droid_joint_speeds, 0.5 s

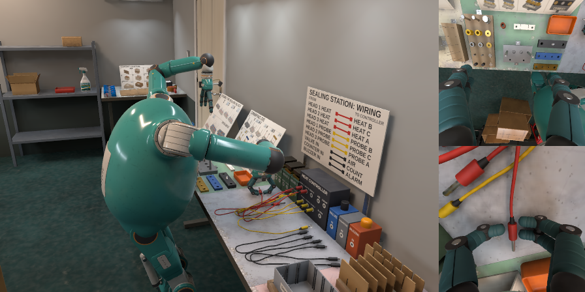R joints 82 31 -77 89 75 -81 -89, 449 -23 -2, 0 0 -100, -96 27 0, 20, tips 0 -19 129, 12 18 130, -12 18 130. L joints 94 110 -53 124 -59 103 -46, 300 360 337, 0 0 -100, 0 -100 0, 126, tips 0 75 145, 12 -74 147, -12 -74 147. Torso joints 468. Base. Camera -164 -1268 733, 29 89 -34, 95 -31 1

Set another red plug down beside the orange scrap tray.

[0.00, 0.00, 0.00, 0.00, 0.00, 0.00, 0.00, 0.94, 0.000, 0.014, -0.001, 0.000, -0.016, -0.001, 0.000, -0.016, -0.001, 0.00, 0.00, 0.00, 0.00, 0.00, 0.00, 0.00, 0.00, 0.000, 0.000, 0.000, 0.000, 0.000, 0.000, 0.000, 0.000, 0.000, 0.000, 0.000, 0.000, 0.000]
